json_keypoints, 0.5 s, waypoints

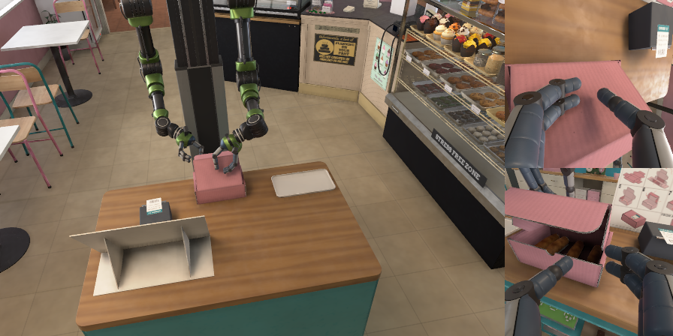R 403 -75 123, 92 29 -27, 34 -92 17, 39, tips 0 -29 146, 12 28 146, -12 28 147. L 547 39 150, 23 -47 -85, -11 -88 45, 20, tips 0 19 146, 12 -18 147, -12 -18 146. Base. Camera 1808 10 1123, -78 10 -62, 16 99 -4
{"right": {"points": [292.7, -109.8, 155.0, 392.7, -47.2, 118.0, 413.1, -102.1, 128.0], "thumb": [0.0, -28.6, 145.6], "index": [11.5, 27.9, 146.2], "middle": [-11.5, 28.0, 146.6]}, "left": {"points": [519.3, 95.6, 252.7, 544.8, 21.7, 159.5, 549.4, 57.0, 141.4], "thumb": [0.0, 19.0, 145.7], "index": [11.5, -17.7, 146.7], "middle": [-11.5, -18.3, 146.1]}, "base": [0.0, 0.0, 0.000]}

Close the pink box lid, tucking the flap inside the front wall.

{"right": {"points": [273.3, -75.9, 199.2, 364.1, -19.1, 137.5, 392.1, -61.4, 168.4], "thumb": [0.0, -28.7, 145.5], "index": [11.5, 28.0, 146.1], "middle": [-11.5, 28.1, 146.5]}, "left": {"points": [519.2, 95.9, 252.0, 544.6, 22.0, 158.7, 549.2, 57.4, 140.5], "thumb": [0.0, 19.2, 145.7], "index": [11.5, -17.9, 146.7], "middle": [-11.5, -19.2, 146.5]}, "base": [0.0, -0.2, 0.000]}
